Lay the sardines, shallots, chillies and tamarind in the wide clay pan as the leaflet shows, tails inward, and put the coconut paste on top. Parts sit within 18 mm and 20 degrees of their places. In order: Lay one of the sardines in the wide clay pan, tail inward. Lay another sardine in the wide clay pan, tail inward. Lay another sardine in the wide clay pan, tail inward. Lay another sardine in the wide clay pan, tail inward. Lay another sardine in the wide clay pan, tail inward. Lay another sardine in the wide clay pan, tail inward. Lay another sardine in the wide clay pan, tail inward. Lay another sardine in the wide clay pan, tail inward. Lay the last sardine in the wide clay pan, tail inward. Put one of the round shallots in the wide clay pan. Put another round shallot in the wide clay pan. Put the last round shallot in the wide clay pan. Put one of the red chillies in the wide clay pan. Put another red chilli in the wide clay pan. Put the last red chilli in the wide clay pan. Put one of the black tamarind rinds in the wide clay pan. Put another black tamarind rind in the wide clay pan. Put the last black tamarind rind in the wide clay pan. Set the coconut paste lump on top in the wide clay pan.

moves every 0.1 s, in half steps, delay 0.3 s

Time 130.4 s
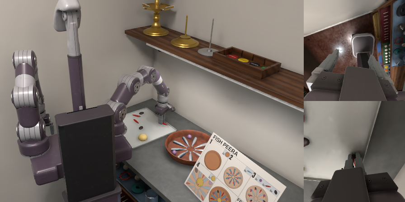C529 R528781683500600500557500582011e502676640 L366752595500600500598500521094e372631566

R534430428500514500500
R547452404500520500500
R556474391500524500500
R556490387498524502500
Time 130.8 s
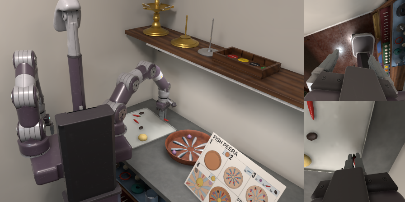C529 R530770679500600500559500581011e501666636 L366752595500600500598500521094e372631566

R554500389498524502500
R551506393498522500500
R545512408498518498500
R536518427498514500500
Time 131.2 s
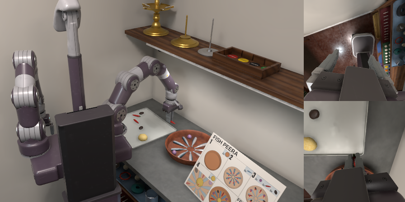C529 R541763659500600501571500570011e507657623 L366752594500600500598500521094e372631566

R522522451
R510522473
R504514488
hold
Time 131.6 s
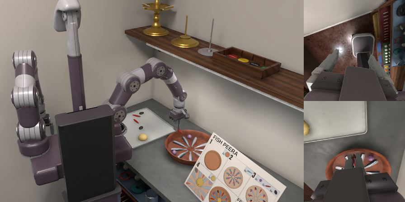C529 R550766640500600501580500561011e513656614 L366752594500600500598500521094e372631566

R498498498500500498500
hold
R498498500
hold
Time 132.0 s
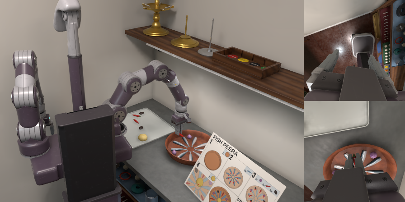C529 R552769637499600500580501560011e515658613 L366752595500600500598500521094e372631566

hold
hold
R500510498500502500500
R500524498500504500500
R501534496500504500500
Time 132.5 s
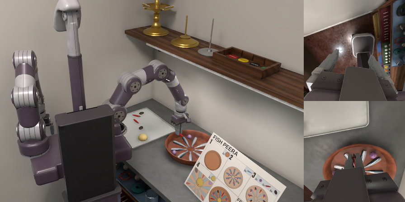C529 R552769637500600500580500560011e515658613 L366752594500600500598500521094e372631566

R502534498500504500500
R500530498
R498524498
R498516498
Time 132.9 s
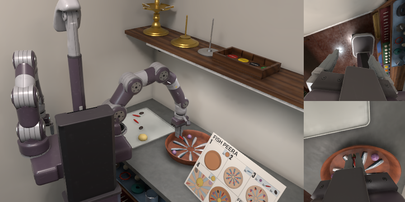C529 R552775637500600500582500558011e517661613 L366752594500600500598500521094e372631566

R498510498500500500507
hold
hold
hold
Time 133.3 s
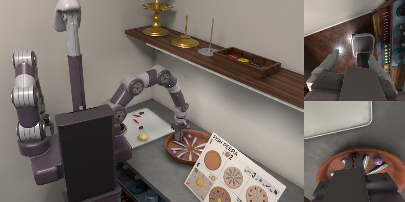C529 R552780637500600500582501557011e519665614 L366752594500600500598500521094e372631566

R498498500
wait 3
R498478500500500498500
R494454501
R478430513502500498500
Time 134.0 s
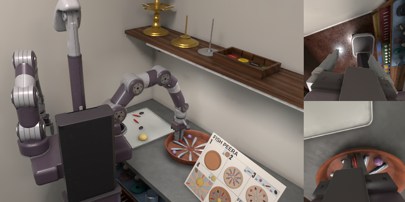C529 R552780637499600500582501557018e519666615 L366752594500600500598500521094e372631566

R457418530502500500506
R429436552500498500500
R408466569
R397488577
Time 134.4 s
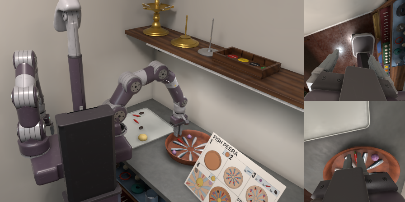C529 R550770639501600501582499557018e515659614 L366752594500600500598500521094e372631566

R392496580500498502500
R390500580
R391500578
R393500578502498502500
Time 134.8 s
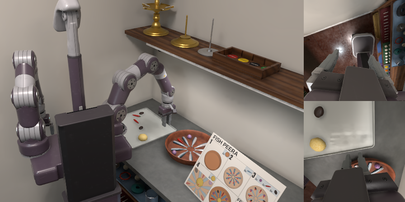C529 R531763653501600500581499558024e503651619 L366752595500600500598500521094e372631566

R392500580
R393504578
R397508575502498500500
R411516565
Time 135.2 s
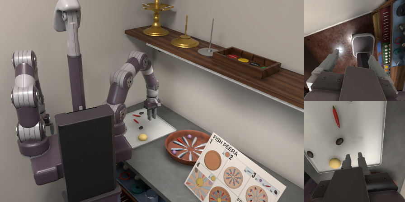C529 R509763669501600500581499559024e490652629 L366752595500600500598500521094e372631566

R429524552
R457528532
R477526517
R491516505
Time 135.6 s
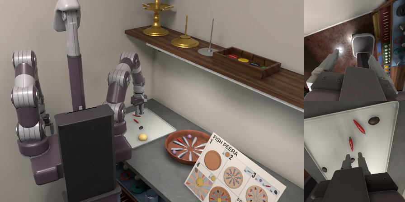C529 R490766684501600500580499560024e479656638 L366752595500600500598500521094e372631566

hold
hold
R498498498
hold
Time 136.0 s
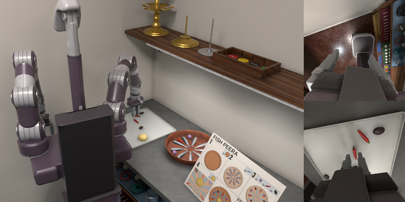C529 R485771688501600500580499560024e476661642 L366752595500600500598500521094e372631565

hold
R498510498498500502497
R498522500
R500532500
R500534502
R498530498
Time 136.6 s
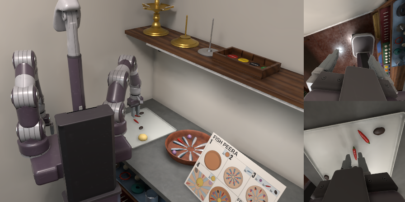C529 R485772688500600500580500560020e476662642 L366752595500600500598500521094e372631566

R498522498
R498514498
R500508498
hold
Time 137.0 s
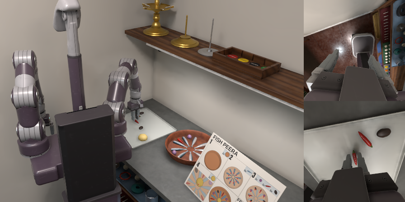C529 R485779688500600499580501560021e476668645 L366752595500600500598500521094e372631566

hold
R498498498500502500497
hold
R498498498500500500497
